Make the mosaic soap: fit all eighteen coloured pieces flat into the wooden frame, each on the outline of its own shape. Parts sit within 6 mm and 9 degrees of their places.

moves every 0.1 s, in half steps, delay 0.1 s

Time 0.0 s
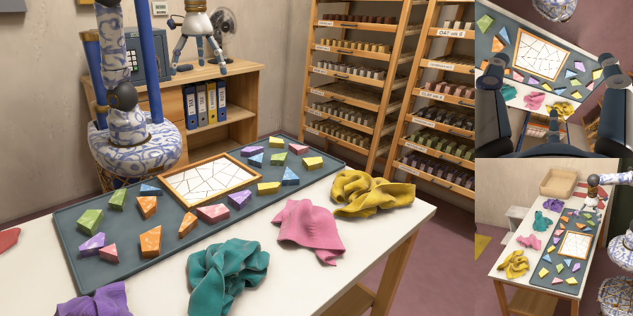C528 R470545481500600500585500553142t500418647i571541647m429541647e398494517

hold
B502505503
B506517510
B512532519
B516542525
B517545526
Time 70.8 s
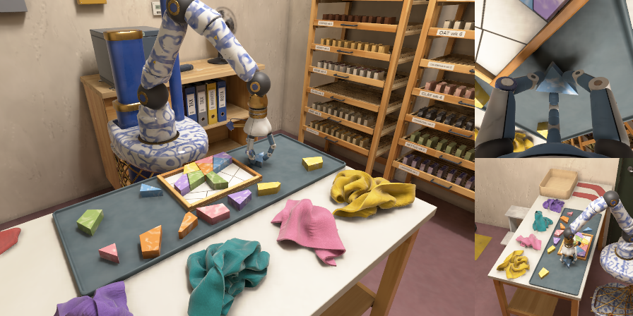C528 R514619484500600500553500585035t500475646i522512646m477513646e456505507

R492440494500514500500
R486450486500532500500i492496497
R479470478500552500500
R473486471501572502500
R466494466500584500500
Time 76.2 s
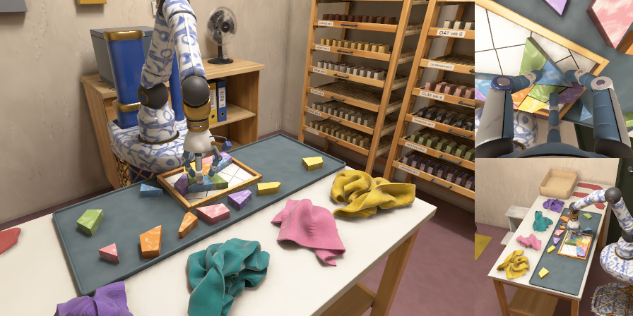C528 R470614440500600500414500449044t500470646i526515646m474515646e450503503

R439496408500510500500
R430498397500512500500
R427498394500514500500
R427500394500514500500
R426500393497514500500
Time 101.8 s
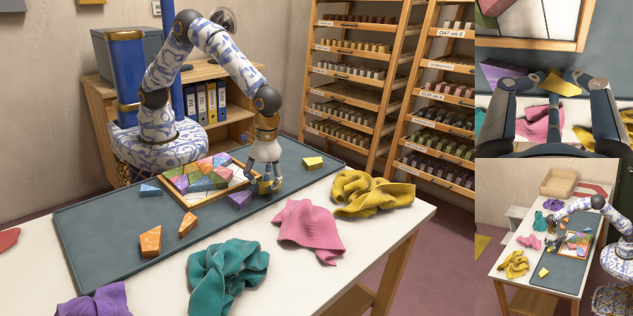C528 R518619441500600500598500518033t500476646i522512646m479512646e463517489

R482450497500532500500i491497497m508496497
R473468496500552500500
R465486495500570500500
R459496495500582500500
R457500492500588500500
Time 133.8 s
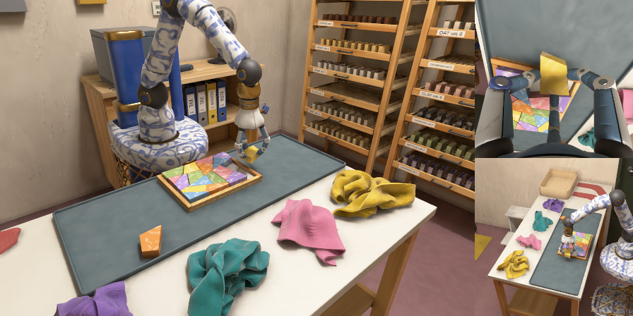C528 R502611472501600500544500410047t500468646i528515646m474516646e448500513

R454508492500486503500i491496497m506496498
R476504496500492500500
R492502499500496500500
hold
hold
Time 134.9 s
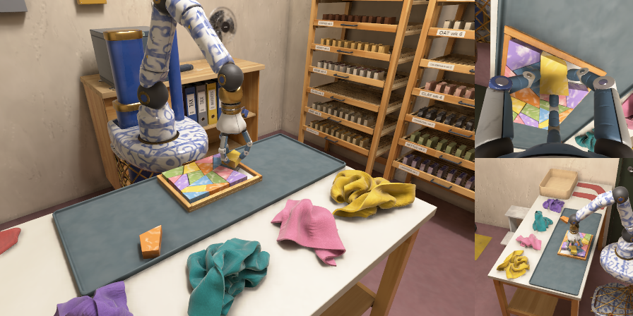C528 R493614470499600499552500415047t500468646i528516646m473516646e446499513

R498508501497500503500i493495498
R494508500
R492506499500500500500
R493506498
R496506498
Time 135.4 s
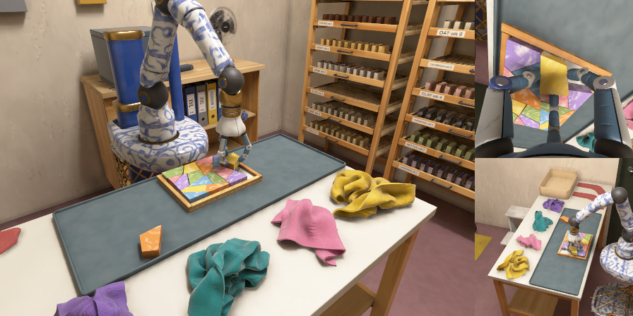C528 R492616470498600499552500415047t500468646i528515646m473516646e447500513

R497506500
R498504501
hold
R500500500
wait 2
R500502500t500503499i496497499m503498499
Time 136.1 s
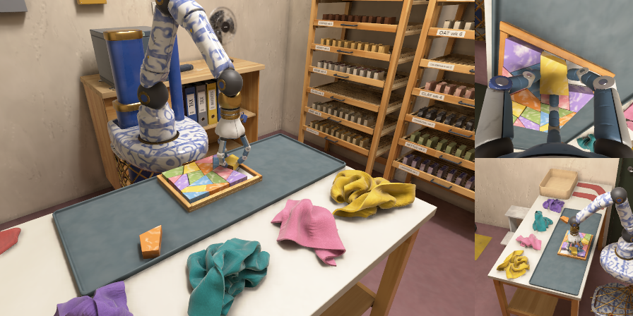C528 R491617470498600499552500415047t500468646i528515646m473516646e448500512

Rt500501500i499500500m501500500
Rt500499500i501500500m499501500
Rt500498500i501501500m499501500
R500496500t500498500i502501500m498501500
R499492498t500497500i502501500m497501500
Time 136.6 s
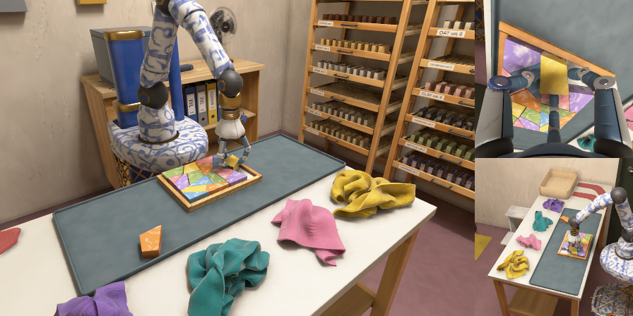C528 R491617470498600499552500415051t500466646i530517647m472517646e448500512

R493484488502500499500t500491500i507504500m492504500
R485478473502502499500i507505500m492504500
R471482446500504500500
R459488423500504500500m496502500
R449496402500506500500
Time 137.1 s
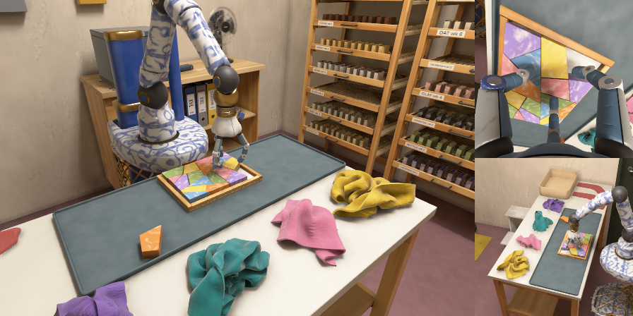C528 R485613459499600499550500414069t500457646i537521647m463521646e445500509

R443498391500508500500
R441500385500508500500
R439500384499508498500
R438500385497506500500
R439500387497506500500
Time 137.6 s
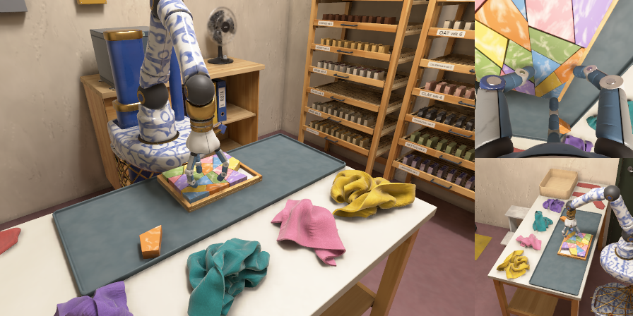C528 R471613432499600500545501410070t500457646i537522647m462522646e447506493

R441500385499508498500
R441500385500508500500
R439506387498508501500
R443510391497506500500e494558427
R451514408497506500500
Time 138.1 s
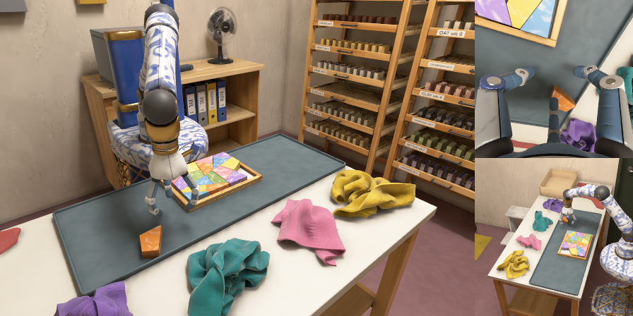C528 R453614398500600501538501408070t500457646i537522647m462522646e446519472

R462518427
R477514454499502498500
R489508478499502498500
R496502493
hold
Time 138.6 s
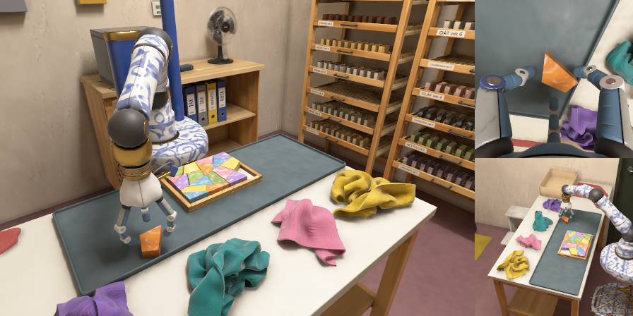C528 R447617386500600500536500407070t500457646i537522647m462522646e443528463

hold
hold
hold
R502510499t500505500i495497500m504497500
R502522499t500511500i490494500m509495500
R500524500t500511500i490494500m510494500
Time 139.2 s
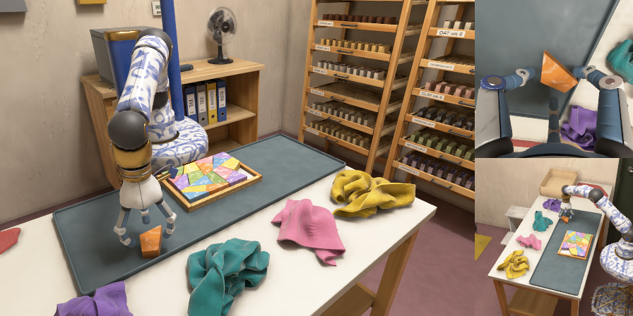C528 R447620386500600500536500407057t500465646i531518647m467519646e444528463

R500520500t500501500i498499500m502499500
R500512500t500504499i494496498m507496499
R500506500t500503500i497498500m503498500
Rt500502500i497498500m503499500
Rt500504499i493496498m506497498
Rt500505498i492495497m507496497
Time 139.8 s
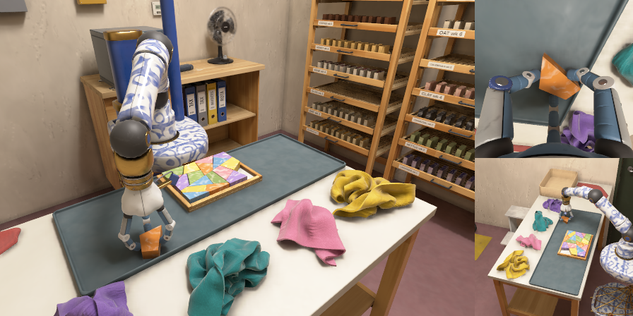C528 R447623386500600500536500407046t500469646i527515646m472515646e444529462

Rt500507498i491495497m508496497
Rt500506499m508496498
hold
R500498500
R500490500
R500478500
R504454507
R510438515500498500500
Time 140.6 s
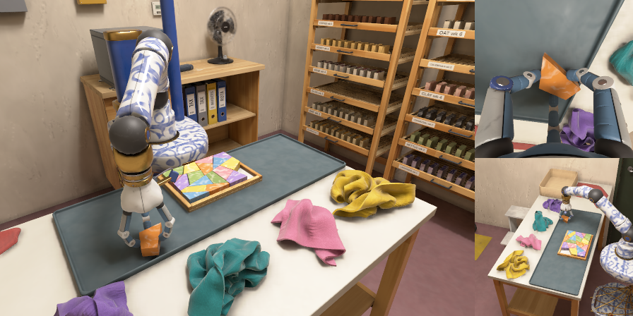C528 R448616387500600500536500407046t500469646i527515646m472515646e443527464

R524448535500492500500
R539468556500488500500
R554486574500486500500
R562496586500484500500
R567498593501482502500
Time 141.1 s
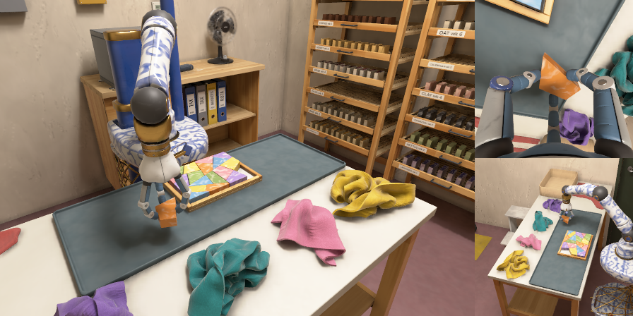C528 R461610405500600499547499412046t500469646i527515646m472515646e446515478

R568498594503482500500
R568500594503482500500m508497498
R566500594502482499500
R566500594500482500500
R568500594501482502500
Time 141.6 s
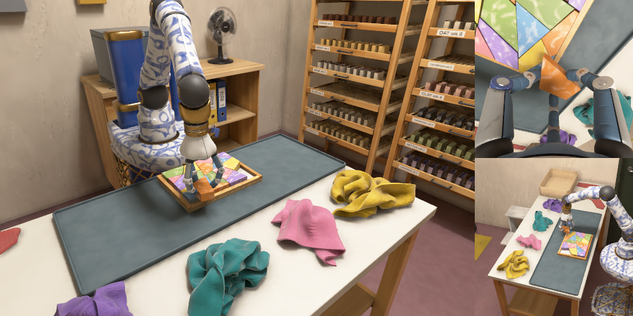C528 R477610428500600499560499420046t500469646i527515646m473516646e448506494

R567500593503482500500
R567500593502482499500
R564502592502482499500
R564506589502482499500
R554510574501486502500
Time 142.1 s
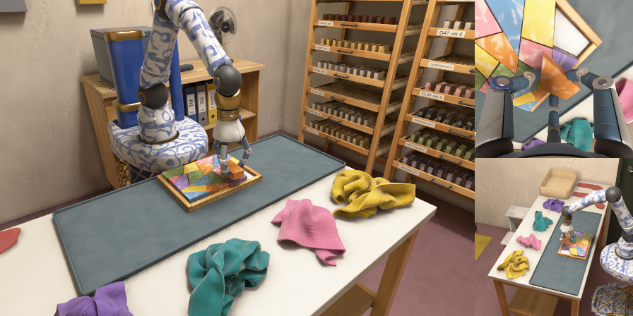C528 R495610453500600499573499432046t500469646i527515646m473516646e450503505

R543512561501488502500
R526510538502492499500e513502515
R513504518
R505500506
R501500502
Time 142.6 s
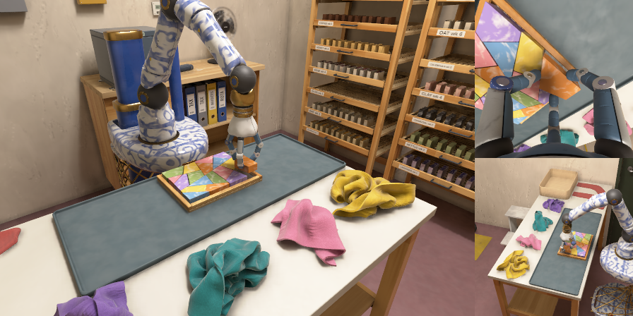C528 R502613463500600500577500436046t500469646i527515646m473516646e453503508

hold
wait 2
R500502500t500506498i491496497m509498498
R500504500500498503500
R501508502
R501510502498500504500
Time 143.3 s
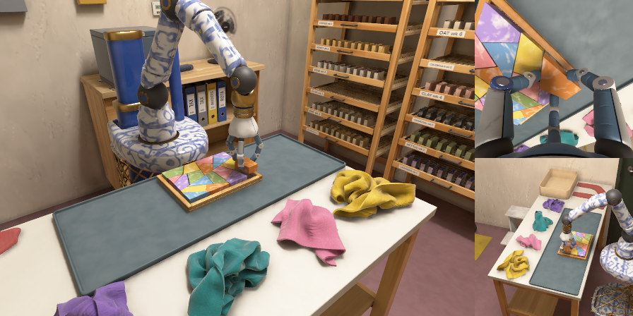C528 R502614463498600500578501437046t500469646i527516646m473516646e454503508

R499510498
R496508498
R494508500
R497510500
R500508500
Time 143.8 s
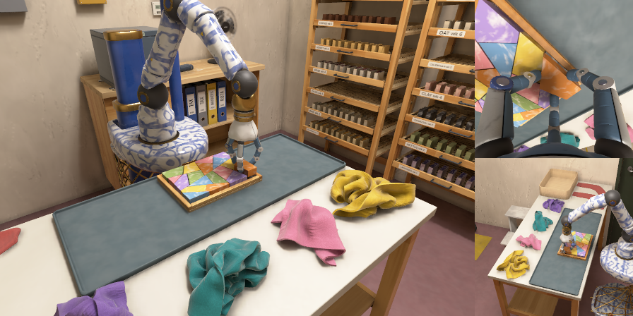C528 R501617463497600499577502437046t500469646i527516646m473517646e455504507

R500504500
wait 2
R500500500t500504499i493497498m507497498
R500502500t500501499i497499499m503499499
Rt500499500i501500500m499500500
R500498500502500499500t500499500i501500500m499501500
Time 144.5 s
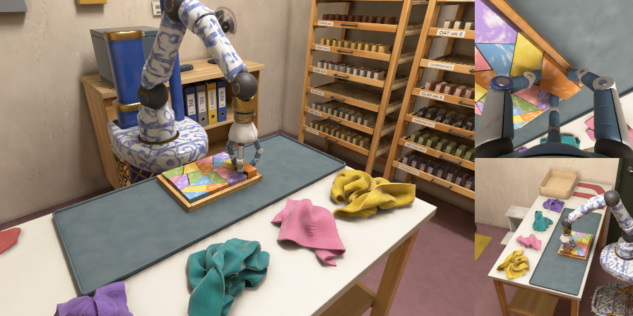C528 R502618463497600499577501437047t500469646i528516646m473517646e456504507

R499494498t500498500i501501500m498501500
R497484500t500498500i502501500m498502500
R500462506t500495500i504503500m496503500
R502440512499500498500t500489500i509505500m491505500
R504420533t500485500i513507500m487507500
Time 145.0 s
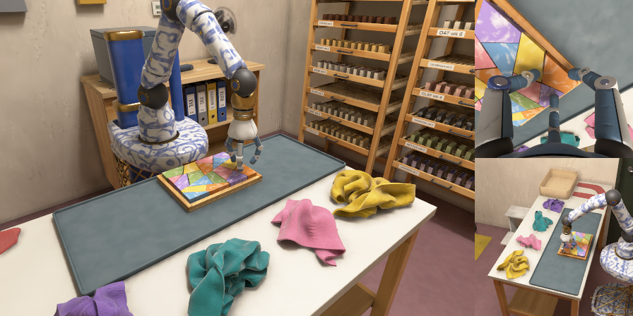C528 R502610464499600499577501437060t500462646i533519646m467520646e451502509

R508408556502500499500t500486500i512507500m488506500
R511414569
R511432569m496502500
R508456550i502501500
R504478530502500499500
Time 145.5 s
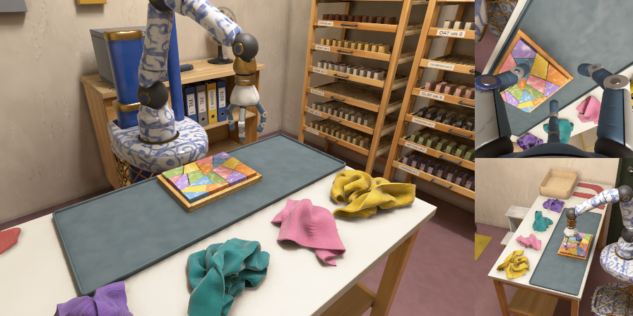C528 R504591479500600499578500437086t500449646i544526646m456526646e439497518

R502492512
hold
hold
hold
hold
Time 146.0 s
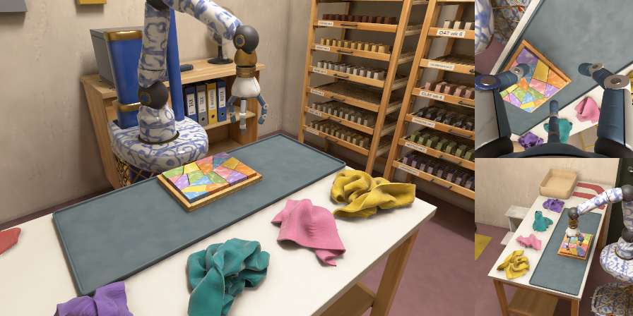C528 R504589481500600500577500437087t500448646i545526647m455526646e438496519

hold
hold
hold
hold
hold
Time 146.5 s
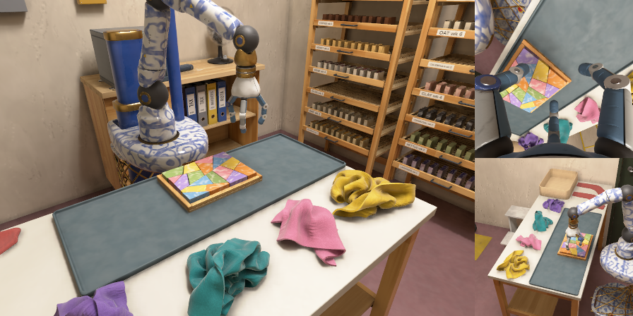C528 R504589481500600500577500437087t500448646i545526647m455526646e438496519

done
